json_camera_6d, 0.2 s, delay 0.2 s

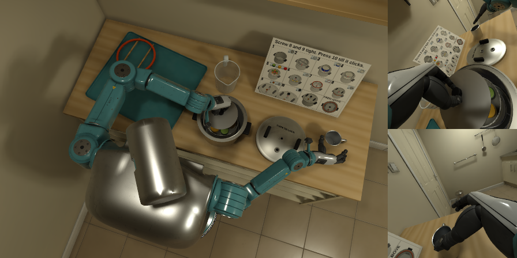R 588 68 1249, 57 -54 62, 79 57 -22, 92, tips 15 -7 124, 21 101 125, 4 100 125. L 117 -77 1266, 5 30 95, -88 46 -10, 10, tips 15 -28 124, 15 -62 125, 7 -45 62. Base. Camera 1395, -5 -30 -95
{"right": {"position": [0.588, 0.068, 1.249], "rotation": [0.231, -0.612, -0.756, 0.789, 0.573, -0.223], "gripper": 0.092, "thumb": [0.015, -0.007, 0.124], "index": [0.021, 0.101, 0.125], "middle": [0.004, 0.100, 0.125]}, "left": {"position": [0.117, -0.077, 1.266], "rotation": [0.470, 0.836, -0.283, -0.881, 0.462, -0.099], "gripper": 0.010, "thumb": [0.015, -0.028, 0.124], "index": [0.015, -0.062, 0.125], "middle": [0.007, -0.045, 0.062]}, "base": [0.000, 0.000, 0.000]}

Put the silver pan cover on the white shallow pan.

{"right": {"position": [0.588, 0.068, 1.250], "rotation": [0.230, -0.611, -0.757, 0.790, 0.572, -0.222], "gripper": 0.093, "thumb": [0.015, -0.008, 0.124], "index": [0.021, 0.101, 0.125], "middle": [0.004, 0.100, 0.125]}, "left": {"position": [0.124, -0.066, 1.263], "rotation": [0.447, 0.845, -0.294, -0.893, 0.440, -0.093], "gripper": 0.000, "thumb": [0.017, -0.047, 0.118], "index": [0.018, -0.043, 0.118], "middle": [0.007, -0.045, 0.062]}, "base": [0.000, 0.000, 0.000]}
